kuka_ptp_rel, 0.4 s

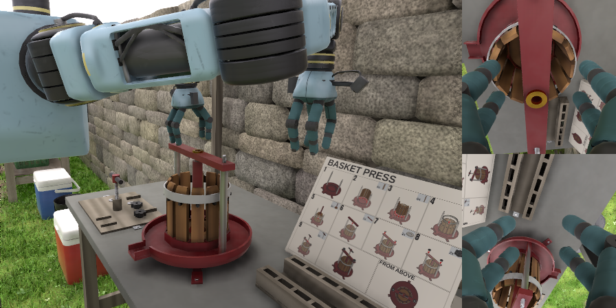R joints 105 66 -92 101 -82 100 15, 464 -327 371, 0 0 -100, -94 -34 0, 44, tips 18 -30 131, 19 30 131, -19 30 131, -19 -29 131. L joints 85 34 -77 112 -95 99 77, 425 77 324, 9 -1 -100, 100 -1 9, 76, tips 19 47 133, 19 -46 134, -19 -45 134, -19 46 134. Torso joints 732. Base. Camera -33 -768 493, 56 80 -22, 82 -57 3

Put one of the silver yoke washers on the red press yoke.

R: GRIP(44.1)
L: GRIP(111.7)
L: SET_thumb({thumb_x 0.1, thumb_y 8.7, thumb_z -2.2})
L: SET_index({index_x 0.0, index_y -5.8, index_z -1.6})
L: SET_middle({middle_x 0.0, middle_y -6.8, middle_z -1.6})
L: SET_ring({ring_x 0.0, ring_y 6.6, ring_z -1.6})
